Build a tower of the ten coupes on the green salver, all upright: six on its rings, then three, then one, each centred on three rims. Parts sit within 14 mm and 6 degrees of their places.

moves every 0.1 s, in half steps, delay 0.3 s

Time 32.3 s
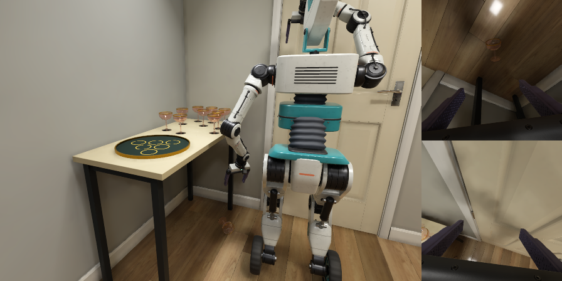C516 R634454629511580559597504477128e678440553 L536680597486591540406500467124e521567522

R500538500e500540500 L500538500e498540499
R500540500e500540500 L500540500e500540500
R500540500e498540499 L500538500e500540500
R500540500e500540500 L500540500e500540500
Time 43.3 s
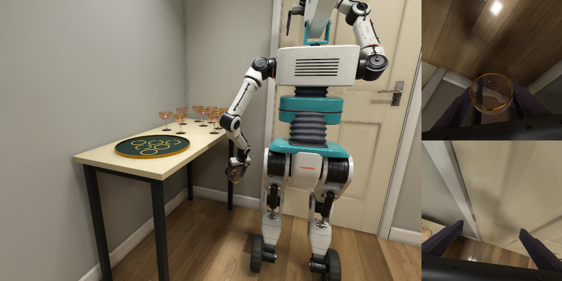C516 R634439629511580558597504477128e675428553 L537665597486591540406500466087e520554520

L500496500
hold
hold
hold
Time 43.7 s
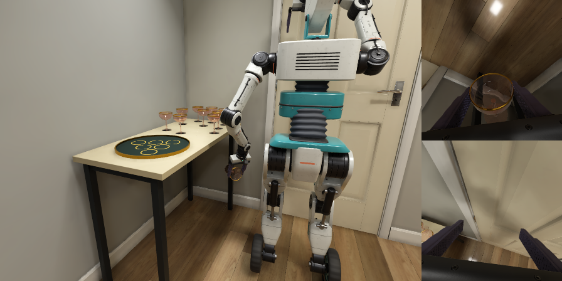C516 R634436629511580559597504477128e677424553 L537662597486591540406500466087e521550521

L493498477
L488498452
L484498428
L478498415
L477498417
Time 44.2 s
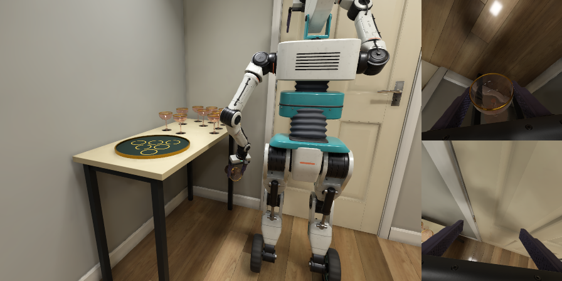C516 R634436629511580558597504477128e677424553 L536662593486591539406500466087e520549520

L482500427
L487500446
L492500464
L495498482
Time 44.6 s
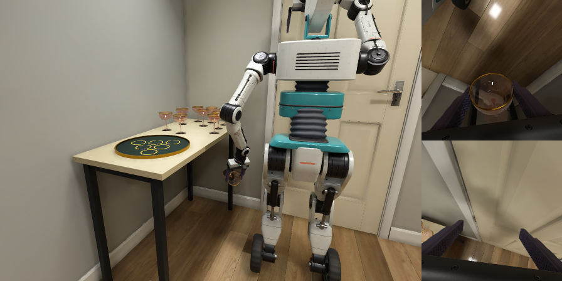C516 R634436629511580559597504477128e677424553 L532662576486591540406501466087e520543508

hold
L500500500
hold
hold
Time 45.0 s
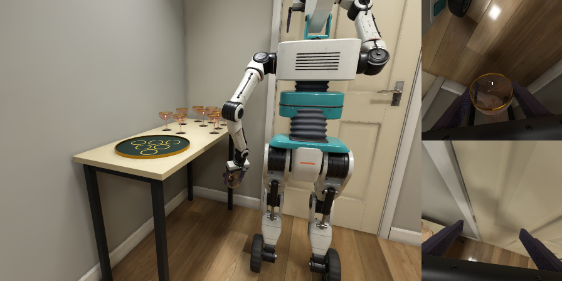C516 R634436629511580559597504477128e677424553 L530662569486591540406500466087e521540502

B502500505
L500498500 B504500512
B507500521
B510500529
